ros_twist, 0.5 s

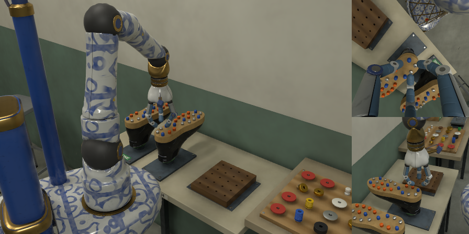R 335 235 218, -1 -1 -100, -61 79 0, 34, tips 0 -26 147, 21 12 147, -21 12 147. Base. Camera -112 -859 862, 37 80 -47, 90 -43 -2

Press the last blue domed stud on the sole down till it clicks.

twist: {linear: {x: -0.089, y: -0.037, z: 0.138}, angular: {x: 0.00, y: 0.00, z: 0.00}}
gripper: {position: 0.060}
thumb: {thumb_x: 0.000, thumb_y: -0.004, thumb_z: 0.000}
index: {index_x: 0.000, index_y: 0.000, index_z: 0.000}
middle: {middle_x: 0.000, middle_y: 0.000, middle_z: 0.000}
cmd_vel: {linear: {x: 0.000, y: 0.000}, angular: {z: 0.000}}
